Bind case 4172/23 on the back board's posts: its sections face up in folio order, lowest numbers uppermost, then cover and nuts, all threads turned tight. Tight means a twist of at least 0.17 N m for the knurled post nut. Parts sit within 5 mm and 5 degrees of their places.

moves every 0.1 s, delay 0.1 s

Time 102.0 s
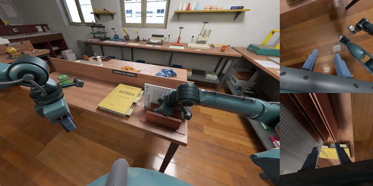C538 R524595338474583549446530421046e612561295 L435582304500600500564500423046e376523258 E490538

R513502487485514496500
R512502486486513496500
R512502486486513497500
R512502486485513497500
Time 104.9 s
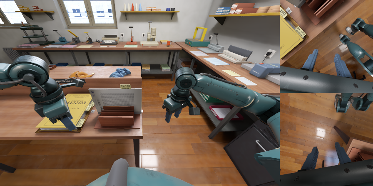C538 R538597322500600500413500451046e609559298 L435582304500600500564500423046e376523258 E490538

B493464417
B493465417
B493466419
L499500499 B493467422
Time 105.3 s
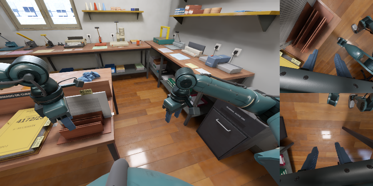C538 R538597322500600500413500451046e608559298 L435582304500600500564500423046e376523258 E490538

B494469428
B495471433
R500500500 B495474440
B496477447
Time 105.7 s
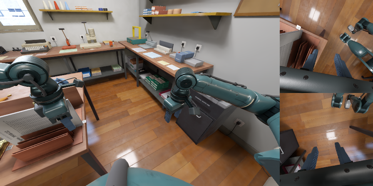C538 R538597322499600500413500451046e608559298 L435582304500600500564500423046e376523257 E490538

B497481455
B498485464
B498489473
B499493484
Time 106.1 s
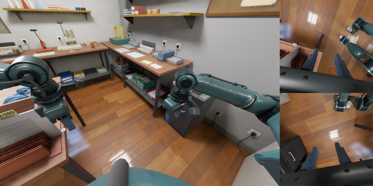C538 R538597322499600500413500451046e608559298 L434582304500600500564500423046e376523257 E490538

hold
B504498502
R499500500 B511496509
B520492514
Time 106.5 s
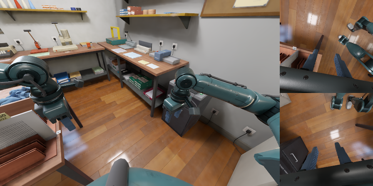C538 R538597322500600500413500451046e609559299 L435582304500600501564501423046e376523258 E490538

B528489518
B535486523
B541484528
B547481532
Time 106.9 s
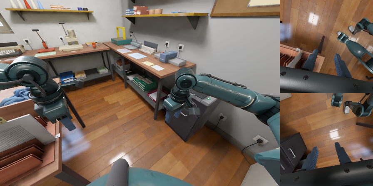C538 R538597322500600500413500451046e608559299 L435582304500600501564500423046e376523258 E490538

B553479536
B558478539
B562477542
B565476544
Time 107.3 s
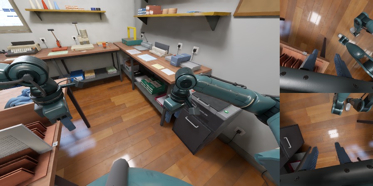C538 R538597322500600500413500451046e608559298 L435582304500600500564500423046e376523258 E490538

B567475545
B569475547
B569475547
B569475547
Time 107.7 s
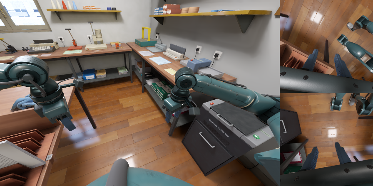C538 R538597322500600500413500451046e608559298 L435582304500600500564500423046e376523257 E490538

B568475546
B564476544
B561477541
B558478539
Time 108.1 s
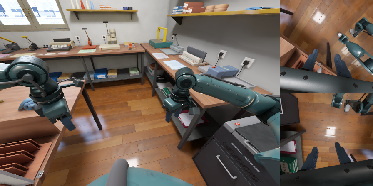C538 R538597322500600500413500451046e608559298 L435582304500600500564500423046e376523257 E490538

B552480536
B548482533
B541484528
B534486523
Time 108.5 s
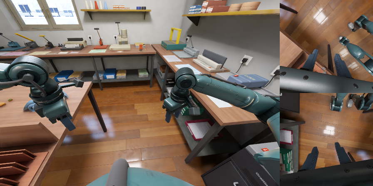C538 R538597322500600500413500451046e608559298 L435582304500600500564500423046e376523257 E490538

B527489519
B520492514
B512495508
B505498503
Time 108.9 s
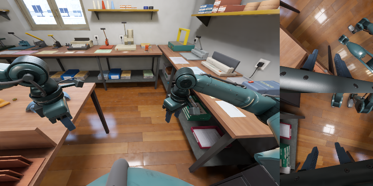C538 R538597321500600500413500451046e608559298 L435582304500600500564500423046e376523257 E490538

B504498504
B509496510
B518492518
B525489524
